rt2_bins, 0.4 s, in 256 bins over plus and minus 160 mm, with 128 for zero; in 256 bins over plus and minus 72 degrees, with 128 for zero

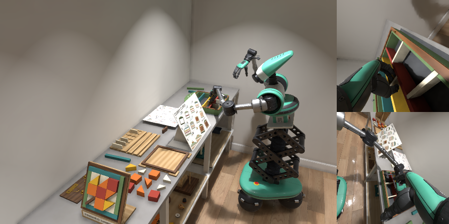R 365 -178 306, -1 0 -100, 61 79 -1, 96, tips 15 -12 123, 21 106 124, 4 106 125, -13 107 122, -28 104 102. L 612 -128 47, 50 -3 -87, 4 100 -2, 18, tips 15 -30 124, 25 -65 126, 6 -63 125, -10 -40 66, -21 -39 60. Base. Camera -37 2218 1089, 38 -82 -43, -91 -42 0

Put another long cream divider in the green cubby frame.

0 128 128 128 128 128 128 0 128 128 128 128 128 128 128 128 128 128 128 128 128 128 128 122 158 174 126 133 137 207 128 128 128 127 129 128 128 128 128 128 128 128 128 128 128 128 128 128
